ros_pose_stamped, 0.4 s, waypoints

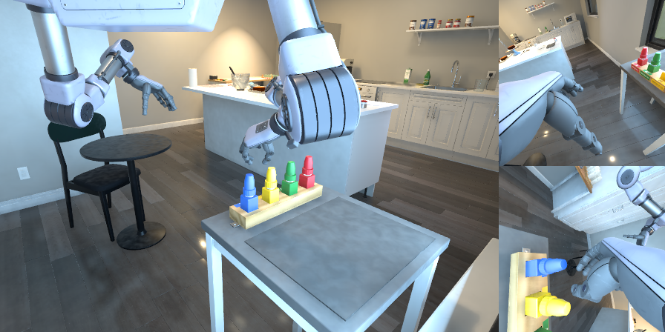R 227 -198 1046, 49 2 -87, 0 100 3, 27, tips 15 26 124, 22 68 125, 5 68 125, -11 40 66, -27 38 59. L 460 194 1146, -18 -26 -95, -77 64 -3, 96, tips 15 12 123, 26 -105 124, 5 -106 125, -16 -106 122, -40 -102 103. Base. Camera -585 -262 1347, 93 10 -37, 11 -99 1
right_pose: {position: {x: 0.2265, y: -0.1982, z: 1.0465}, orientation: {x: 0.005, y: 0.967, z: 0.014, w: 0.254}}
right_gripper: {position: 0.0268}
right_thumb: {thumb_x: 0.0154, thumb_y: 0.0262, thumb_z: 0.1245}
right_index: {index_x: 0.0224, index_y: 0.0683, index_z: 0.1250}
right_middle: {middle_x: 0.0050, middle_y: 0.0677, middle_z: 0.1250}
right_ring: {ring_x: -0.0113, ring_y: 0.0399, ring_z: 0.0659}
right_little: {little_x: -0.0271, little_y: 0.0376, little_z: 0.0591}
left_pose: {position: {x: 0.4596, y: 0.1945, z: 1.1459}, orientation: {x: 0.415, y: -0.895, z: 0.083, w: 0.138}}
left_gripper: {position: 0.0960}
left_thumb: {thumb_x: 0.0150, thumb_y: 0.0120, thumb_z: 0.1231}
left_index: {index_x: 0.0259, index_y: -0.1054, index_z: 0.1244}
left_middle: {middle_x: 0.0050, middle_y: -0.1062, middle_z: 0.1253}
left_ring: {ring_x: -0.0161, ring_y: -0.1063, ring_z: 0.1217}
left_little: {little_x: -0.0397, little_y: -0.1020, little_z: 0.1032}
base: {forward: 0.0000, left: 0.0000, turn_left: 0.000}

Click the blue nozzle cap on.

right_pose: {position: {x: 0.2131, y: -0.1856, z: 1.0425}, orientation: {x: 0.003, y: 0.996, z: 0.003, w: 0.090}}
right_gripper: {position: 0.0157}
right_thumb: {thumb_x: 0.0154, thumb_y: 0.0326, thumb_z: 0.1245}
right_index: {index_x: 0.0222, index_y: 0.0627, index_z: 0.1250}
right_middle: {middle_x: 0.0050, middle_y: 0.0614, middle_z: 0.1250}
right_ring: {ring_x: -0.0114, ring_y: 0.0399, ring_z: 0.0660}
right_little: {little_x: -0.0272, little_y: 0.0379, little_z: 0.0592}
left_pose: {position: {x: 0.4598, y: 0.1942, z: 1.1460}, orientation: {x: 0.422, y: -0.892, z: 0.085, w: 0.139}}
base: {forward: 0.0004, left: -0.0004, turn_left: 0.000}
